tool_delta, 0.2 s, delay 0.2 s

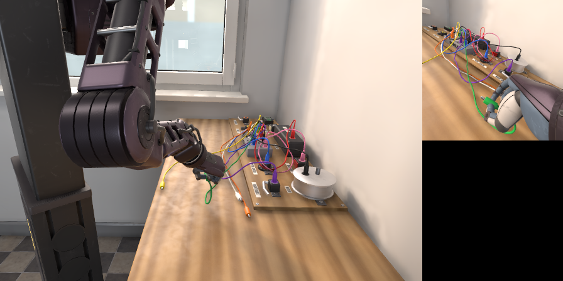R 2 360 649, -11 91 39, 96 0 28, 1, tips 15 29 91, 15 48 93, 5 38 52, -8 35 48, -18 34 43. Base. Camera 420, 1 36 93, 100 -3 0

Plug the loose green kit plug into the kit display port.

R497505507500499500499t505527478i507472474m500499501r500500501l500500500
